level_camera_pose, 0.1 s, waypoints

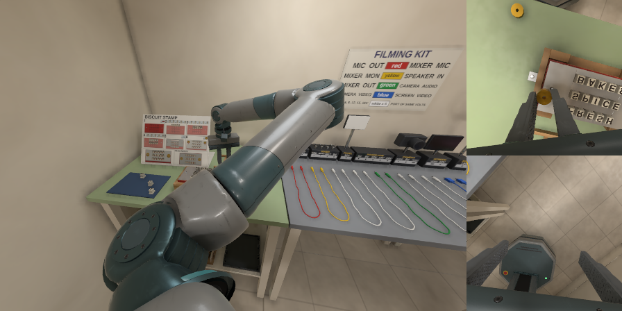R 445 274 56, 0 100 0, 50 0 -87, 128. L -43 428 600, 0 100 0, -97 0 -25, 26. Base. Head 60 31. Camera 532, 0 51 86, 100 0 0
R611569264500600500550500413128 L489607400500600500403500475026 B500500500 E500500

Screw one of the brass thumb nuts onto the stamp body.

L486608399500600500417500444000 E497501
